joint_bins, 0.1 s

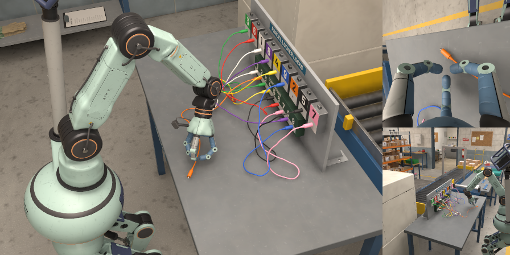R joints -7 20 117 -30 62 -27, 317 -68 894, -33 -47 -82, 47 67 -58, 17, tips 0 -17 133, 15 8 132, -14 8 133. Torso joints 218. Base. Camera 67 -1109 2088, 16 70 -70, 96 -28 -6

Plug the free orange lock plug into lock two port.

129 128 132 127 125 130 31 128 128 128 128 128 128 128 128 128 128 128 128 128
